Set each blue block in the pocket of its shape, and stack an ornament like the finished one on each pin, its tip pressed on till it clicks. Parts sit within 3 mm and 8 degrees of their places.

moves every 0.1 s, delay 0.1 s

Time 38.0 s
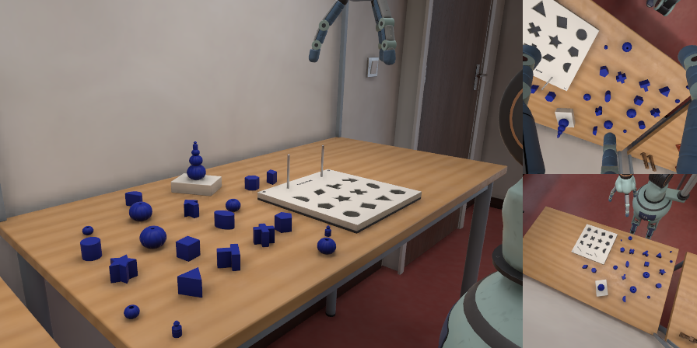C517 R544503443500600500432500426142t500418647i571541647m429541647e575421363

hold
B504498499
B514491498
B526483496
B537476494
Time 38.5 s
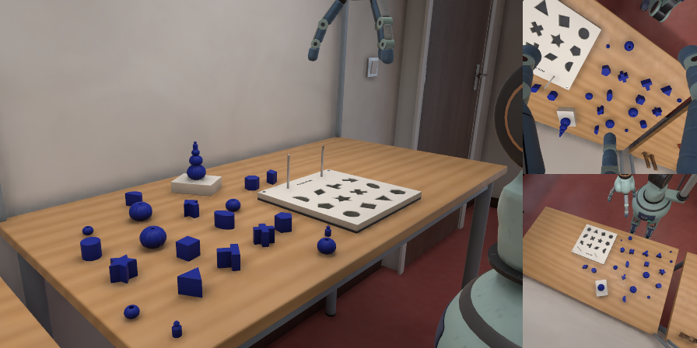C517 R543503446500600501432501427142t500418647i571541647m429541647e574421365

B544471492
B546469492
B543471493
B535477494
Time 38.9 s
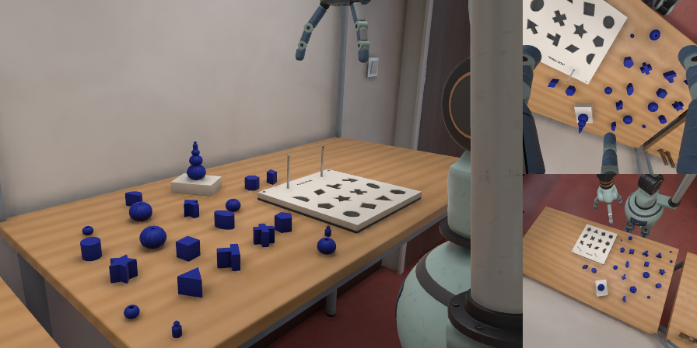C517 R539503470500600500430500428142t500418647i571541647m429541647e569421386

B524484496
B511493498
hold
hold
